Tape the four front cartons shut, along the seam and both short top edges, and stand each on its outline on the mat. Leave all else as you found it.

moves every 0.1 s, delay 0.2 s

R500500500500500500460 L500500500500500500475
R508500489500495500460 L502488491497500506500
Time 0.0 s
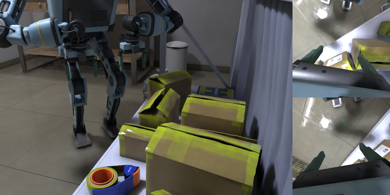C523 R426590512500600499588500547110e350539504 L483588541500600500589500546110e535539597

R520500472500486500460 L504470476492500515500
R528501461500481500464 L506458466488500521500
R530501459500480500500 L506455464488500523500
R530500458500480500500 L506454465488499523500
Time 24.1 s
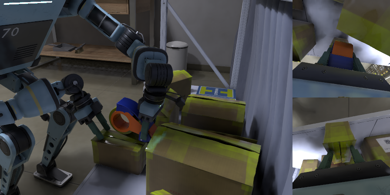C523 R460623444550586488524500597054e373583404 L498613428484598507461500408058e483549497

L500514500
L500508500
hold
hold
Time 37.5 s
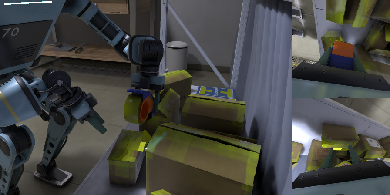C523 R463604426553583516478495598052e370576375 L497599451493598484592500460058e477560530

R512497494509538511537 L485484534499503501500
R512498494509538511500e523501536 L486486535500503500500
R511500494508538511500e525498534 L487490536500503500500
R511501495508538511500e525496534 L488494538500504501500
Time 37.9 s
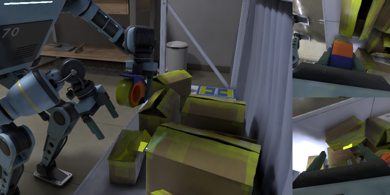C523 R468603423542591500538482591109e378580393 L491592466493598484590500456058e475557545

R511503496508538511500e525493533 L489496540500504501500
R510504496508537511500e524490530 L490497539499504500500
R510506497508538511500e524488527 L490499540499504500500
R510507498508538510500e526486512 L490500540500504500500
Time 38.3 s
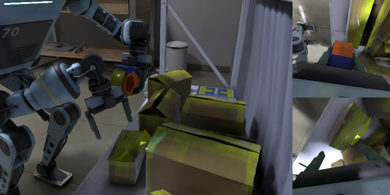C523 R473604420523597492584484551110e389578408 L486589483492598485587500451058e471550562

R510508498509538510500e527485494 L490500540500504500500
R510507497508536510500e525485486 L491499537500504500500
R506504498505522506500e515491490 L494499523500503500500
hold
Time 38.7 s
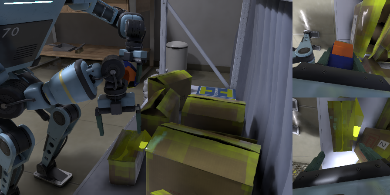C523 R478607419504600498600496495110e400572413 L481589501491598485584499446058e465534581

R500500499500501500500
hold
R500503500
R500519500e497502490
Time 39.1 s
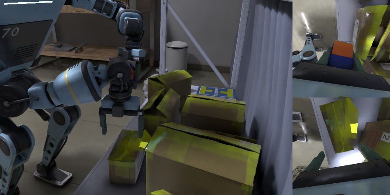C523 R479608419500600500598500482110e404570411 L480589504491599485583500444058e464525586

R500535499e496503489
R500538498e495503495
R499534500
R499530500
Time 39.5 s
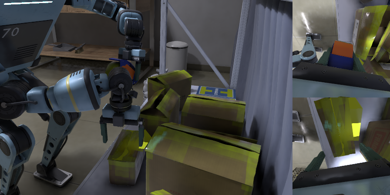C523 R479618419500600500598500482110e403570408 L480589504491599486583500444058e464526586

R500525500500499499497
R500514500
R499505500500500500497
hold
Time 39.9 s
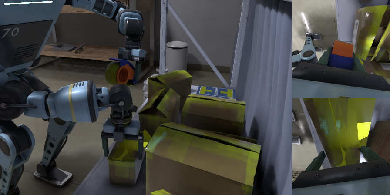C523 R479630419500600500599500483107e402571409 L480589504491599486583500444058e464526586

R500500500500500500497
hold
R500499500500500500497
hold
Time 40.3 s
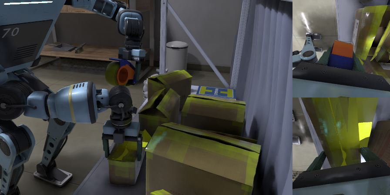C523 R479630419500600500598500483101e402571409 L480589504491599486583500444058e464526586

R500500500500500500497
hold
R500500500500500500497
hold
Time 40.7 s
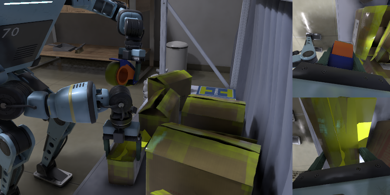C523 R479630419500600500598500483095e402571409 L480589504491599486583500444058e464526586

R500500500500500500497
hold
hold
hold
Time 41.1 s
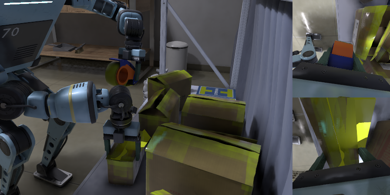C523 R479630419500600500598500483090e402571409 L480589504491599486583500444058e464526586

R503499502500489500500
R506498503500479500500
R508498503500476500500
R507498504500475500500
R507499506500475500500
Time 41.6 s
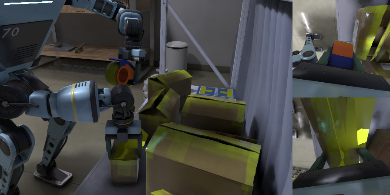C523 R480630420500600500600500503090e404570408 L480589504491599486583500444058e464526586

R507499507500475500500
R507499508500476500500
R506500509501476500500e509492497
R505500509500476499500
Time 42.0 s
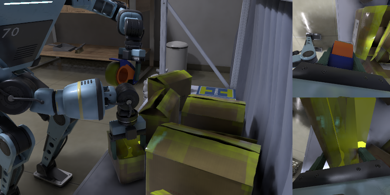C523 R483629422500600500591500541090e408567407 L480589504491599486583500444058e464526586

R504500509500476500500
R504500511500476500500
R504500512500475500500
R503501512500475500500
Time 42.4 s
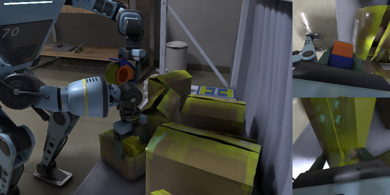C523 R486630427500600500570500571090e412564407 L480589504491599486583500444058e464526586

R502501512500477500500
R501501507500487500500
R500500502500496500520
hold
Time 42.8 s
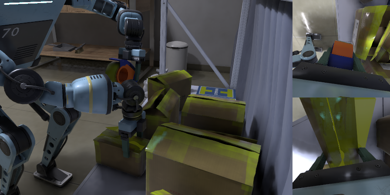C523 R487630432500600500541500591090e415561409 L480589504491599486583500444058e464526586

R500500500500500500500
hold
hold
hold
R500497500
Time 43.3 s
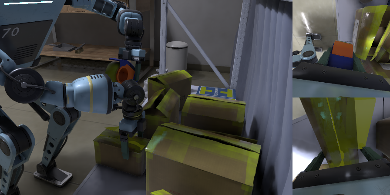C523 R487630432500600500540500592110e415561409 L480589504491599486583500444058e464526586

R500484500
R500471500500500500497
R499468499501498499500
R499472498502494497497e495503484
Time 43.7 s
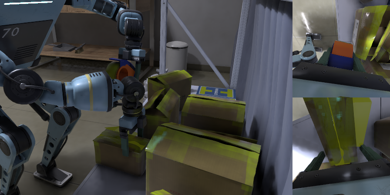C523 R487625432501600500540500592108e415561408 L480589504491599485583500444058e464526586

R497480494504485492500e487509474
R496486490507475487497
R493492488509468483500
R493495489509465481497 L500499500
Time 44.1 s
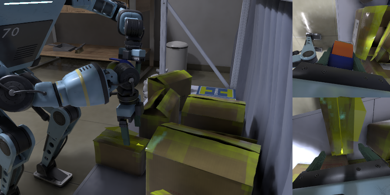C523 R486614430509599505524492597101e411563400 L480589504491599485583500444058e464526586

R494498491510465481500
R495499494510465481497
R496500497510465481500
R498501500509466481497
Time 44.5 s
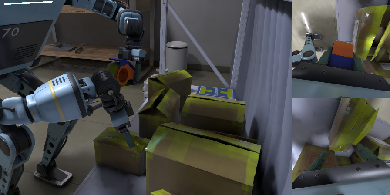C523 R483612426528591530467480592095e398569384 L480589504491599485583499444058e464525586

R499502503509467481500
R499503505509468482497e502493489
R500504506509468482500
R499504505508468482497
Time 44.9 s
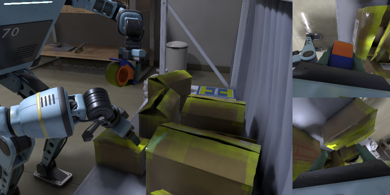C523 R482613427529577557421485560089e392569376 L480589504491599486583500444058e464525586

R499502505506476486500
R499501503503489494497
hold
R500500500500500500497
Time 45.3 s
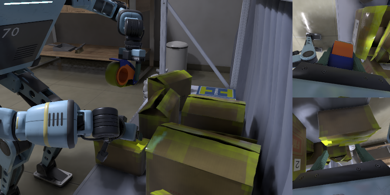C523 R482614429518564575403500524083e397566376 L480589504491599486583500444058e464526586

hold
R500503502500501500495 L497502494500499501500
R500514506500502500500 L488512476500497501500
R500522508499502500500 L480520459500495501500
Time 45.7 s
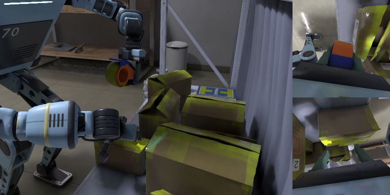C523 R482614429518564575403500523075e397566376 L480589504491599486583500444058e464526586

R500522506 L477523451499495500500
R500516502 L478522451499495500500
R500508500 L478522453499495500500
L479522454499495501500
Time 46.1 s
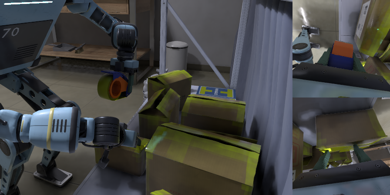C523 R482622432520564574403500525075e397568380 L472598487492599485587500450058e463548573

L482522457499496501500
L486522460499497500500
L490521464
L494518470
